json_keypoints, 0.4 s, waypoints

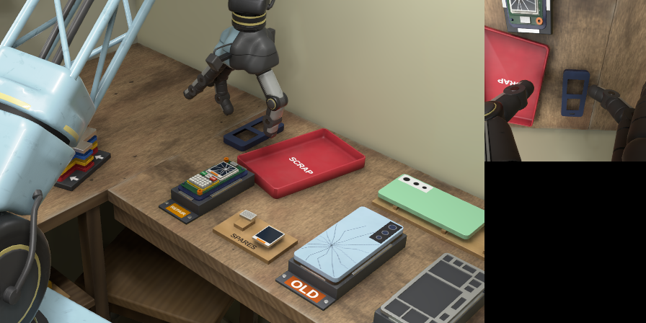R 825 190 79, 0 1 -100, 15 99 1, 83, tips 0 -61 176, 30 121 161, 0 45 176, -30 125 157. Camera -268 -545 806, 70 47 -53, 57 -82 2
{"arm": {"points": [824.9, 189.2, 198.5, 817.0, 139.4, 78.2, 832.4, 240.9, 78.9], "thumb": [0.0, -61.1, 175.8], "index": [30.3, 120.5, 160.7], "middle": [0.0, 44.9, 175.7], "ring": [-30.3, 124.8, 157.0]}}

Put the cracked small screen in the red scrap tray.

{"arm": {"points": [806.4, 183.6, 198.0, 800.3, 147.9, 77.7, 811.4, 221.0, 78.2], "thumb": [0.0, -46.3, 172.3], "index": [30.3, 123.9, 157.6], "middle": [0.0, 30.0, 159.7], "ring": [-30.3, 125.2, 156.4]}}
